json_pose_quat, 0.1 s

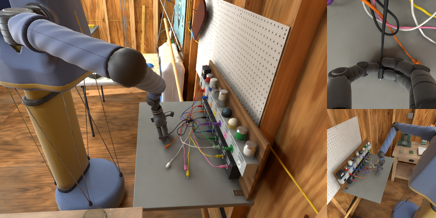R 647 -14 8, 27 8 -96, 24 -97 -1, 6, tips 0 -16 158, 15 9 160, -15 15 159. Base. Camera 874 -969 837, -21 81 -54, 97 26 1
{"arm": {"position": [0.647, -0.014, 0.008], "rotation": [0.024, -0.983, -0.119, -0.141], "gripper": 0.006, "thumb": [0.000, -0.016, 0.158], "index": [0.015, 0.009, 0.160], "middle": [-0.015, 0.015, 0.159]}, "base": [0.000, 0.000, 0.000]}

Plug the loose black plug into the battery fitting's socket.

{"arm": {"gripper": 0.000, "thumb": [0.000, -0.003, 0.151], "index": [0.015, -0.002, 0.154], "middle": [-0.015, 0.003, 0.154]}}
